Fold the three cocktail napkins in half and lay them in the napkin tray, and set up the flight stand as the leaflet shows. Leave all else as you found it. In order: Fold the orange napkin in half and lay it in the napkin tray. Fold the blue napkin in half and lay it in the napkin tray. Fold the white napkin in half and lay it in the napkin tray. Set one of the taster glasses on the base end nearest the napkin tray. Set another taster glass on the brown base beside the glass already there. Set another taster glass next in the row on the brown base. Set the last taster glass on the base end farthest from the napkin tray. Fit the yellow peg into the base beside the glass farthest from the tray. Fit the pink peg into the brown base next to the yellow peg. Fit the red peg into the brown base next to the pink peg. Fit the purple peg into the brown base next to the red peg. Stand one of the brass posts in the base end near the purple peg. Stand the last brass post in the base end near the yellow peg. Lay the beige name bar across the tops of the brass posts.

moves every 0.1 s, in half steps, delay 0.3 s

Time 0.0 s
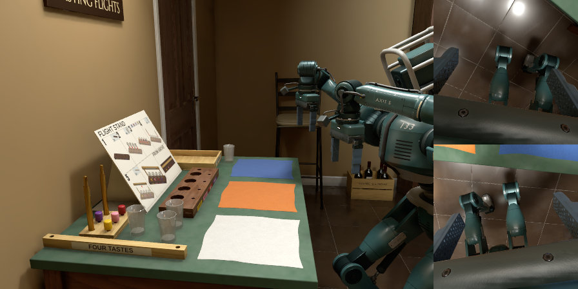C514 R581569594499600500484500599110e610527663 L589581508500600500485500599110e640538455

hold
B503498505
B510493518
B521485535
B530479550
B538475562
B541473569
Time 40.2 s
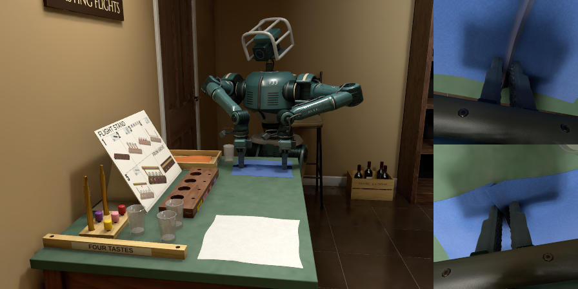C514 R523619633500600499518501598011e491536696 L568619624500600499517501599011e638543638

R500508500500500500500
hold
R500506500500500500495 L500508500502502501495
hold
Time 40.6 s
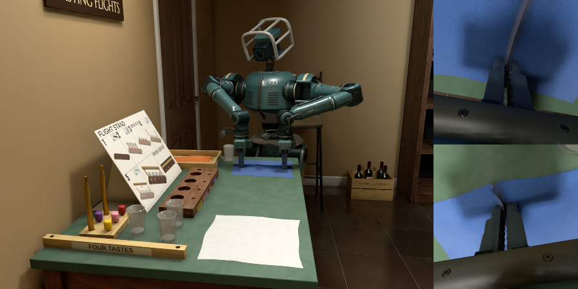C514 R523619633500600500518500598005e492536696 L568619624500600499517501599006e638543637

hold
R500508500 L501506498
hold
hold
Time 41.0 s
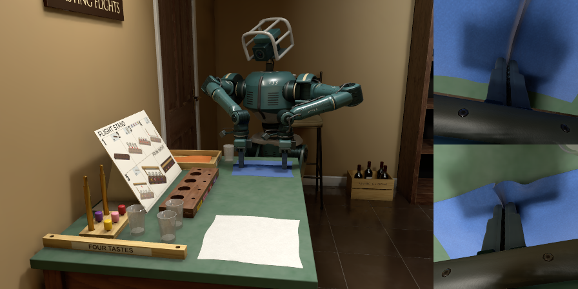C514 R523619633500600499518501598002e491536696 L568619624500600500518500598002e638544637

L501508498
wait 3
R502486501 L500486500
R502464501 L500466500
R500448500 L500450500
R499446502 L500446500
R500448500 L500448500
R500448500 L500448500
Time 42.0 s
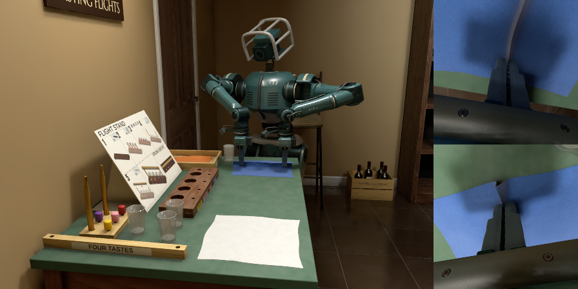C514 R523614633500600499518501598002e491534697 L568614624500600500518500598002e639543638

R502448501 L502448501
R500448500 L500448500e502476504
R500450500 L500448500e498474503
R500448500 L500448500
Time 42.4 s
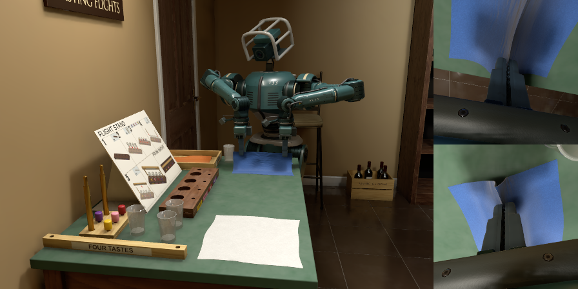C514 R523603633500600499518501598002e490528698 L568603624500600500518500598002e640539639

R502448501 L500448500
R500448500 L500448500
R500442500 L500442500
R500434500 L499434502
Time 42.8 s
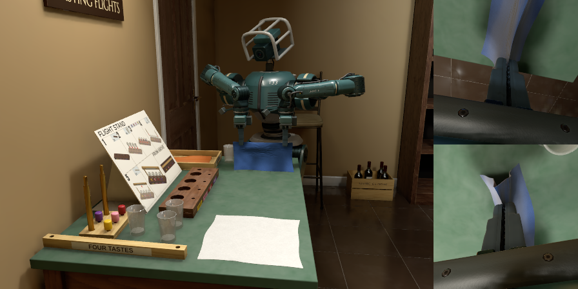C514 R523592633500600499518501598002e490523700 L568592624500600500518500598002e641534639

R500428500 L500428500
R500428500e514470508 L500428500e491470506
R500428500e516470508 L500428500e491466506
R502434501e516476508 L500434500
